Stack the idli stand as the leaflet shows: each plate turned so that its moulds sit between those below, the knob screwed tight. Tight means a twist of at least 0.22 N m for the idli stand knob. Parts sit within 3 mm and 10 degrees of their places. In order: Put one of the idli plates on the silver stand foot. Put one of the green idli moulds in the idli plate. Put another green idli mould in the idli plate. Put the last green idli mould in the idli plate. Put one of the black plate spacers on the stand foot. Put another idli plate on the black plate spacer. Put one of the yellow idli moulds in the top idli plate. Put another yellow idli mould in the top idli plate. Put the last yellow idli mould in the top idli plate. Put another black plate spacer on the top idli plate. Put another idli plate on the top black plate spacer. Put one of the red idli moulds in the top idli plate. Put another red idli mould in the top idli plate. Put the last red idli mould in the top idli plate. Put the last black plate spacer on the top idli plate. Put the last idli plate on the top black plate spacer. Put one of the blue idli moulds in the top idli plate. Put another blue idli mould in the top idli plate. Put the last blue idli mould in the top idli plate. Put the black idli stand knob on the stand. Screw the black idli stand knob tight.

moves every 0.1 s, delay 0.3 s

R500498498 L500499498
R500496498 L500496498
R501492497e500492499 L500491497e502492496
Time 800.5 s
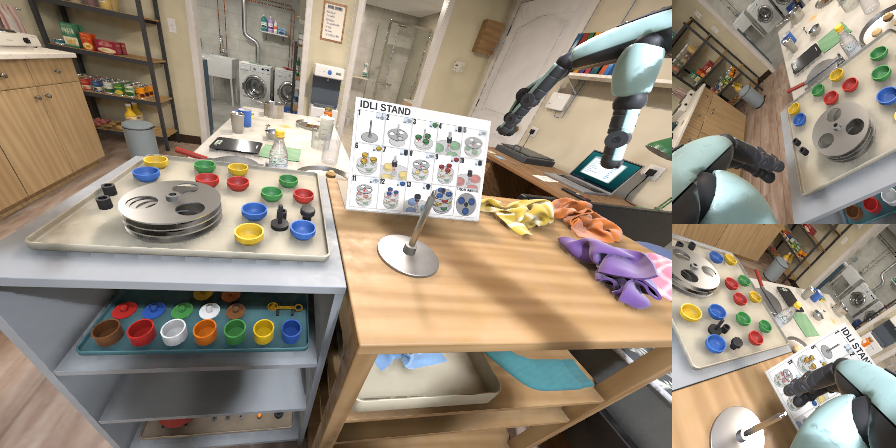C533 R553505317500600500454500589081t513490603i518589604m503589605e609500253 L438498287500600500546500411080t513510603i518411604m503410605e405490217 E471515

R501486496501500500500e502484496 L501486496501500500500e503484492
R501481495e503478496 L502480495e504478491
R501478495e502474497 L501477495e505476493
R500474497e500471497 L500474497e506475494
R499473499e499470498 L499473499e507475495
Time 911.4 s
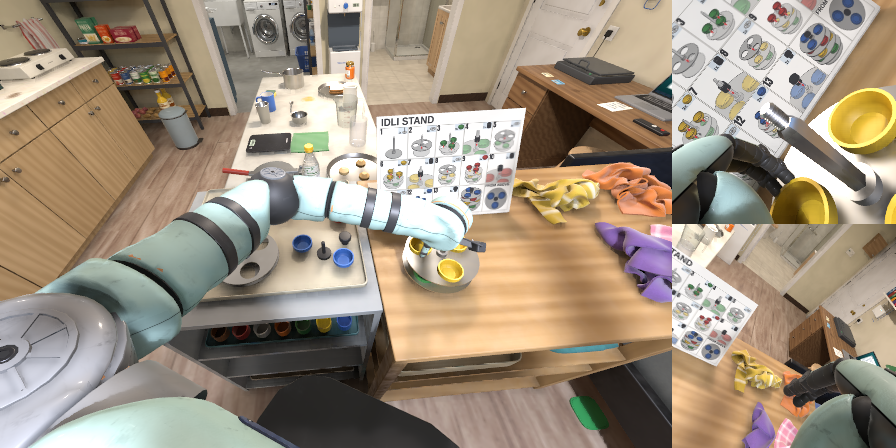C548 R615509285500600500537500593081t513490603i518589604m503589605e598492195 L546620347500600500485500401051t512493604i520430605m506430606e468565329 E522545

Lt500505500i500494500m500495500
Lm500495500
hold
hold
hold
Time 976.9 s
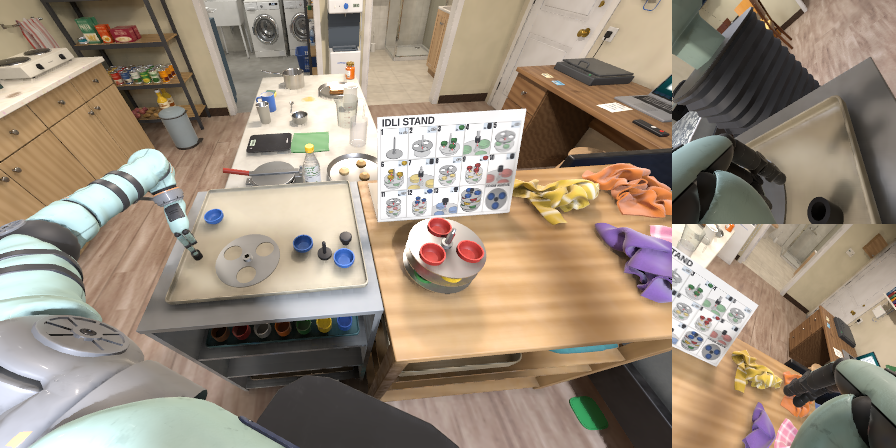C548 R616509285500600500537500593081t513490603i518589604m503589605e599492195 L397627354500600500442500582045t513501605i513424606m505464563e386568304 E522545

L500507497t500493500i500507500
L499509497499499500500t500497500i500505500
L499510497t500497500i500505500
L500506498t500497500i500505500
Lt500496500i500505500
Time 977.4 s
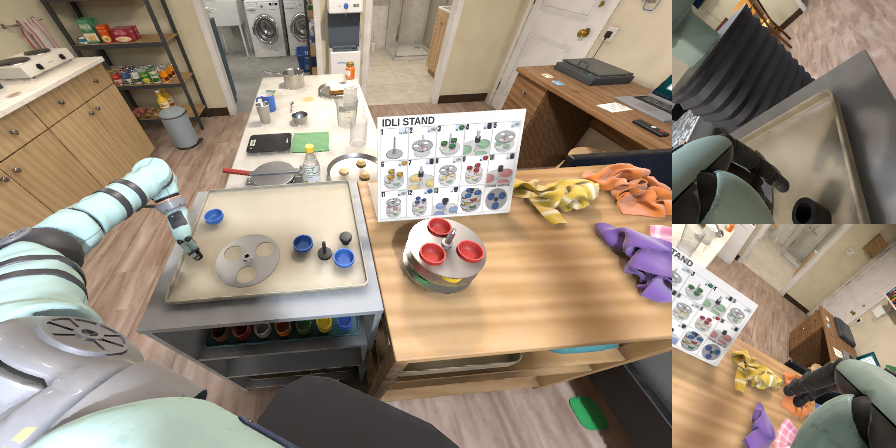C548 R616509285500600500537500593081t513490603i518589604m503589605e599492195 L397632352500600500442500582027t513488605i513432605m505464563e387571304 E522545

Lt500496500i500505500
Lt500495500i500505500
Lt500495500i500505500
Lt500495500i500505500
Lt500495500i500505500
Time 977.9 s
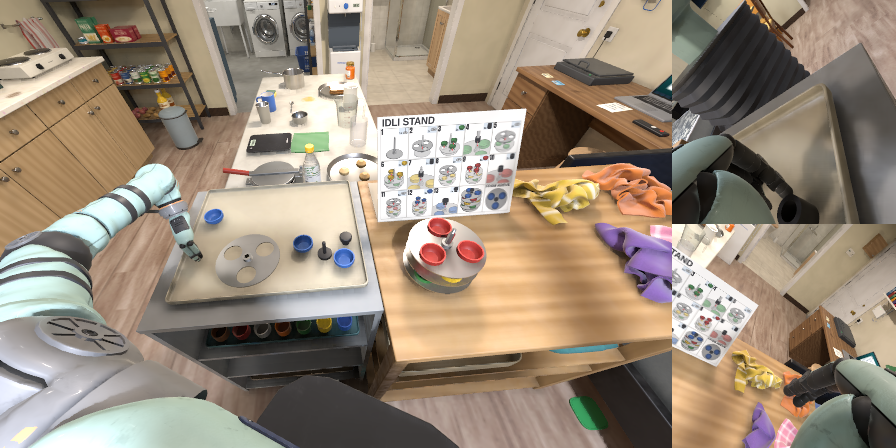C548 R616509285500600500537500593081t513490603i518589604m503589605e599492195 L396635352500600499442501581019t513483605i513440605m505464563e388573304 E522545

Lt500495500i500505500
Lt500497500
Lt500496499i501504499m500500499
Lt500492497i501508497m500500498
Lt501489496i502511496m500500497
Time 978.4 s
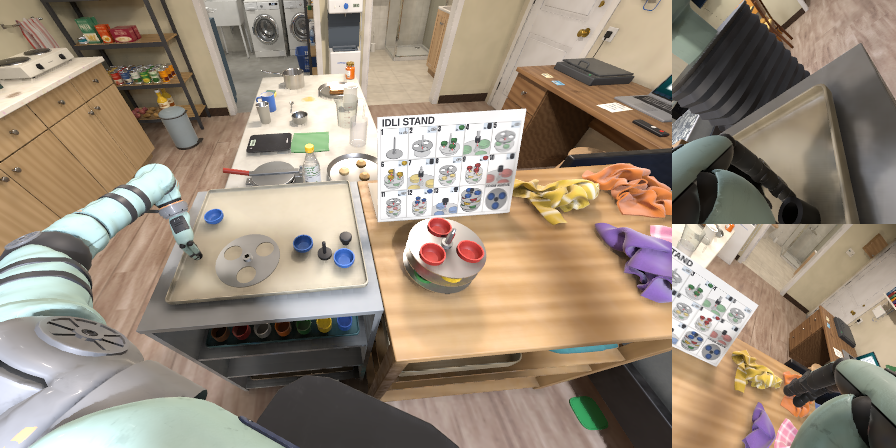C548 R616509285500600500537500593081t513490603i518589604m503589605e599492195 L396635352500600499442500581010t513477605i513445606m505464563e387573304 E522545

L501499499
L502499499t501488497i502511497m500500497
Lm500500497
hold
hold
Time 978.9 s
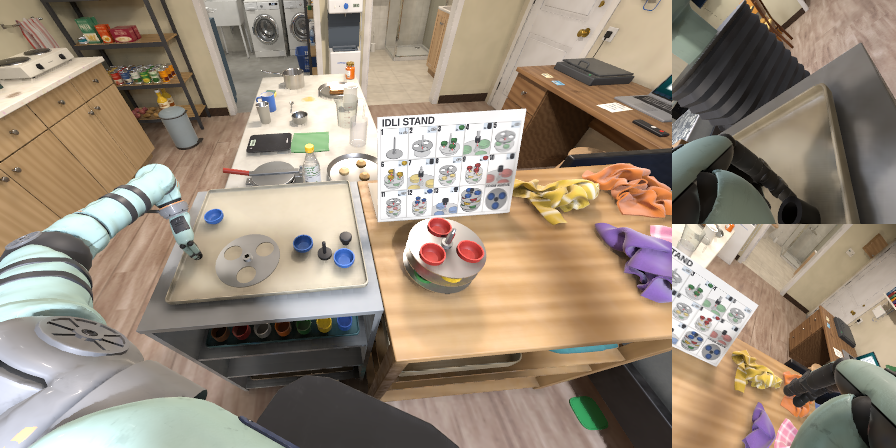C548 R616509285500600500537500593081t513490603i518589604m503589605e599492195 L396636352500600499442500581008t513476604i513447605m505464560e388573304 E522545

Lt501489497m500500497
L503492498
L508481498
L520476497500497500500m500500498
L537478496500490500500
L549481495500484500500
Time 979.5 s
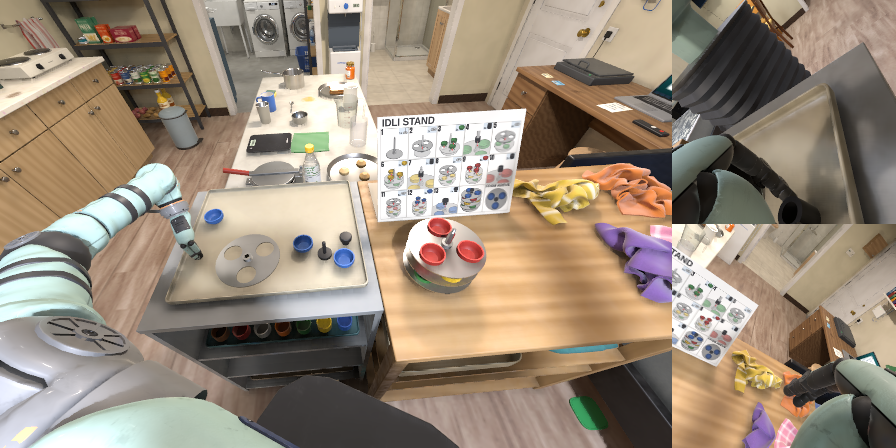C548 R616509285500600500537500593081t513490603i518589604m503589605e599492195 L397634352500600500442500581008t513476604i514447605m505463555e387573303 E522545

L553483495500482499500m500499499
L554484495500482499500
L554484496500482499500
L553484496500482498500
L553484495500482498500
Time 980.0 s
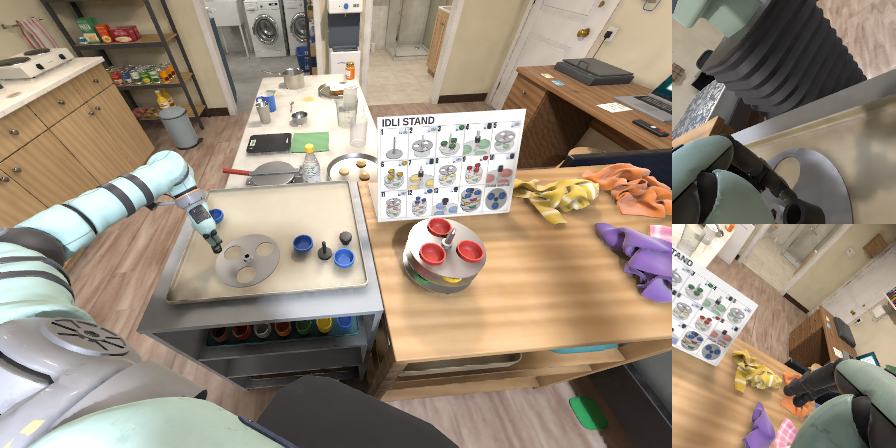C548 R616509285500600500537500593081t513490603i518589604m503589605e599492195 L418624350499600500427499568008t513476604i514447605m505463553e383568301 E522545

L553485495500482499500e507510505
L554485495501482499500e509509508
L554484496501482499500e511506511
L554484496500482498500
L554484495500482498500
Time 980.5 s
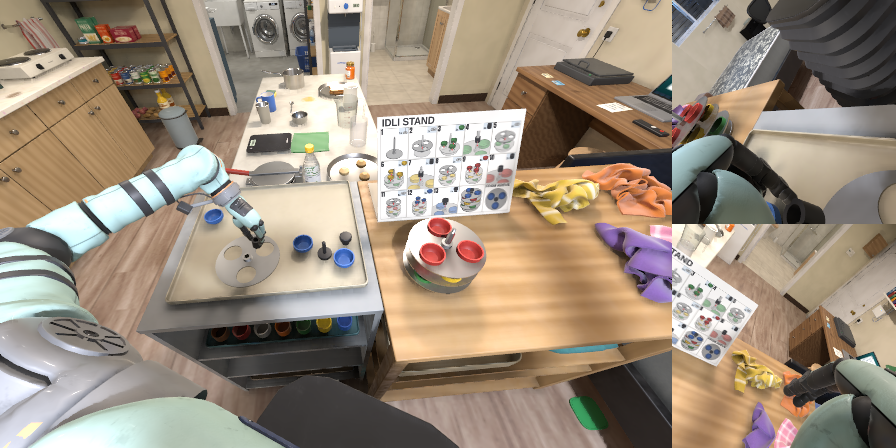C548 R616509285500600500537500593081t513490603i518589604m503589605e599492195 L447616348498600500408499540009t513476604i514447605m505463553e385569302 E522545

L554484495501482499500
L554485496501482499500
L554485496500482499500
L554484495500482499500e535506523
L554485495501482499500e540506523
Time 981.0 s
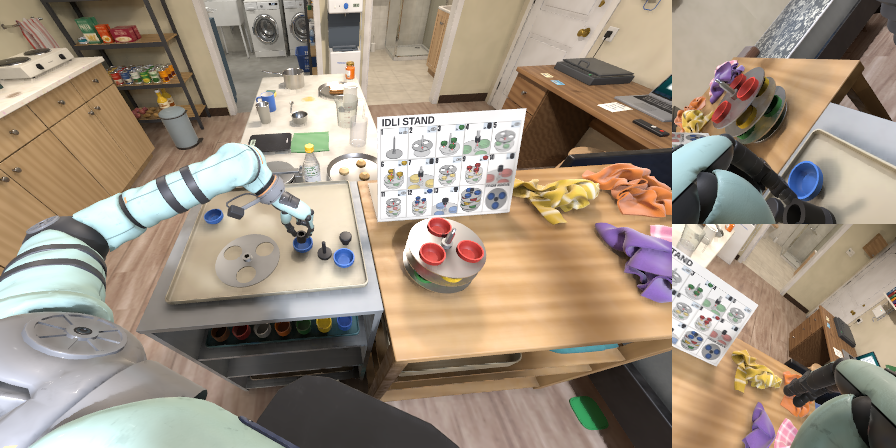C548 R616509285500600500537500593081t513490603i518589604m503589605e599492195 L476609346499600500400499507009t513476604i514447605m505463553e393572311 E522545

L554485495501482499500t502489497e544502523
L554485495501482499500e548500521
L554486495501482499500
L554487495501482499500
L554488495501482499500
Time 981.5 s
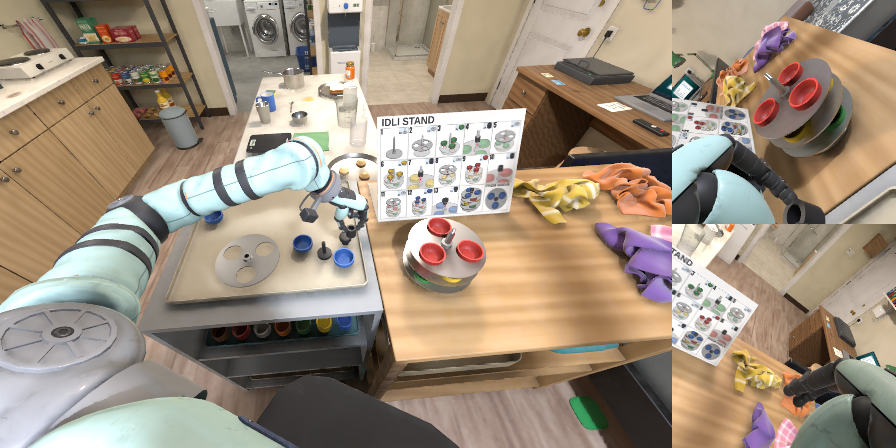C548 R616509285500600500537500593081t513490603i518589604m503589605e599492195 L506601344499600499404499473009t513476604i514447605m505463553e414573324 E522545

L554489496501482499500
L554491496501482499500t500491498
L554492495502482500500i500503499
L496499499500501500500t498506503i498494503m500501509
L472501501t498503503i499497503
